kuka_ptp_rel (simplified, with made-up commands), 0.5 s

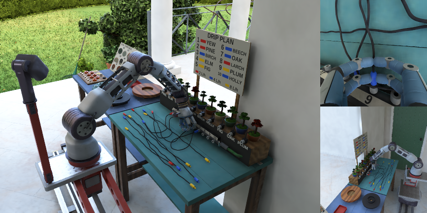R joints 85 53 82 -34 54 -60, 227 -647 25, -46 2 -89, 89 -3 -46, 0, tips 19 -6 132, 18 7 131, -18 11 129, -18 -11 130. Torso joints 408. Base. Camera -830 299 915, 73 -50 -46, -57 -83 0

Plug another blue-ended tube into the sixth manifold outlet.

PTP_REL {A1 -0.03, A2 0.21, A3 -0.43, A4 0.10, A5 0.19, A6 -0.13}
